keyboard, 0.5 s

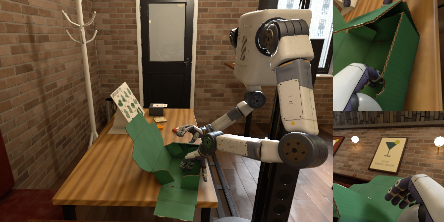R 95 516 1025, -62 37 -69, -41 -90 -11, 55, tips 15 12 124, 21 82 125, 4 82 125, -13 82 122, -28 85 109. L 135 594 847, -2 99 -11, 57 -8 -82, 96, tips 15 12 123, 19 -99 126, 6 -117 123, -12 -106 122, -29 -104 102. Base. Camera 1413, 0 33 95, 100 0 0

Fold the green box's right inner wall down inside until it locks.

R> a5 f2 w6 k13 e9 l11 z3 thumb 1 -3 1 index 0 2 0 middle 0 1 0 ring 0 1 0 little 0 1 0 L> x3 index 2 -5 -2 middle -2 10 1
